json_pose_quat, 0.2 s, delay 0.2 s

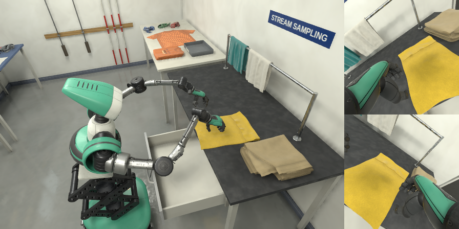R 718 -102 954, 6 13 -99, 100 3 6, 44, tips 15 17 124, 21 76 126, 4 77 125, -13 77 122, -28 79 109. L 728 140 953, 5 -12 -99, -100 4 -6, 44, tips 15 -18 124, 21 -77 125, 4 -77 125, -12 -77 122, -28 -79 109. Base. Camera 292 -968 1830, 16 77 -62, 96 -25 -7
{"right": {"position": [0.718, -0.102, 0.954], "rotation": [0.024, -0.692, -0.718, -0.066], "gripper": 0.044, "thumb": [0.015, 0.017, 0.124], "index": [0.021, 0.076, 0.126], "middle": [0.004, 0.077, 0.125], "ring": [-0.013, 0.077, 0.122], "little": [-0.028, 0.079, 0.109]}, "left": {"position": [0.728, 0.140, 0.953], "rotation": [0.021, 0.691, -0.720, 0.061], "gripper": 0.044, "thumb": [0.015, -0.018, 0.124], "index": [0.021, -0.077, 0.125], "middle": [0.004, -0.077, 0.125], "ring": [-0.012, -0.077, 0.122], "little": [-0.028, -0.079, 0.109]}, "base": [0.000, 0.000, 0.000]}

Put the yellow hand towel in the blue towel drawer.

{"right": {"index": [0.020, 0.076, 0.125]}, "left": {"position": [0.727, 0.140, 0.954], "little": [-0.027, -0.079, 0.109]}, "base": [0.033, -0.002, 0.002]}
